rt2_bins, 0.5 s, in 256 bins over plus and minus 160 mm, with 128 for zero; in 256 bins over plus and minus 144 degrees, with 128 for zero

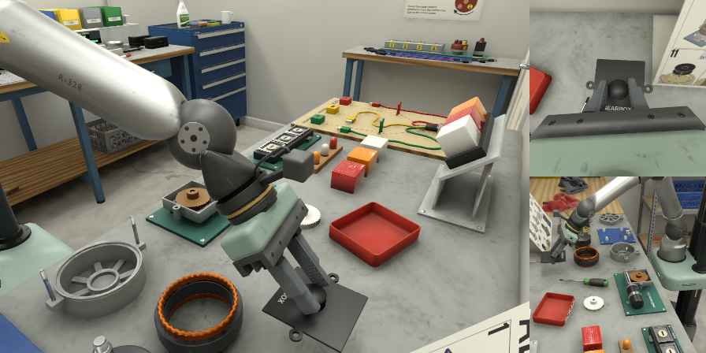R 660 237 94, 62 11 -78, 17 -99 0, 33. Base. Camera 784 -43 415, -50 72 -48, 82 57 0

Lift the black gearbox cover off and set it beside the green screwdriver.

0 132 127 78 128 128 128 192 128 128 128
